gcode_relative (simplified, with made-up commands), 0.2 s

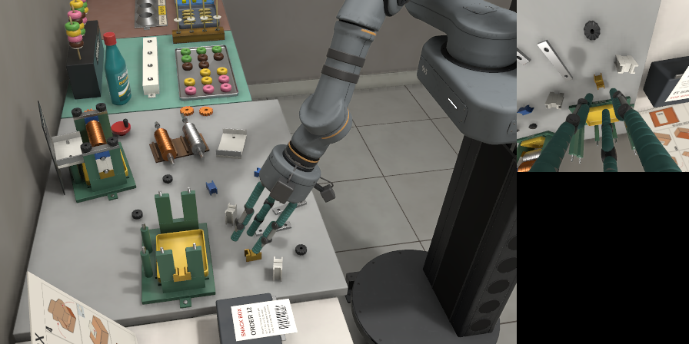R 554 159 64, 47 4 -88, -51 83 -23, 40. Base. Camera 649 866 821, -12 -76 -64, -99 16 0

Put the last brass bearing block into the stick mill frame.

G91 G1 X0.9 Y-0.3 Z-18.6 A-0.5 B0.1 C0.0 S40.0
